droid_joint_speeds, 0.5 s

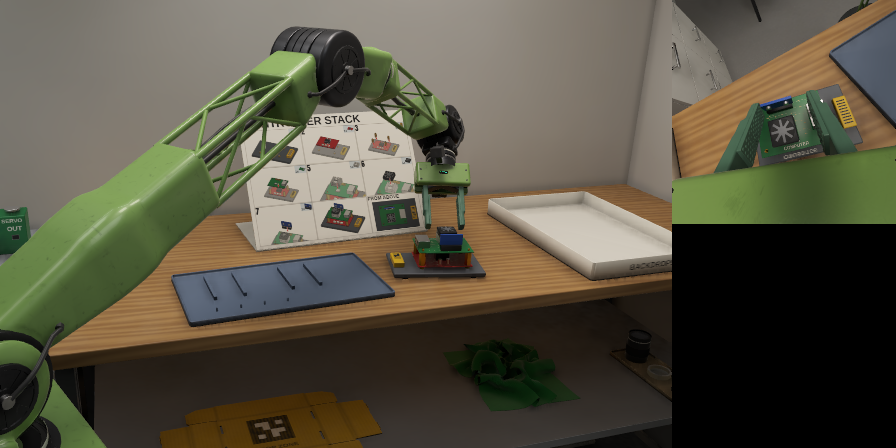R joints -14 61 56 -27 103 -34, 970 122 919, -47 -58 -66, -79 62 1, 56. Torso joints 580. Base. Camera -63 -806 1402, 59 73 -33, 78 -62 2

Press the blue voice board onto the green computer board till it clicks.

[0.20, -0.39, 0.66, 1.12, -0.69, 0.77, 0.46, -0.001, 0.000, 0.000, 0.000]
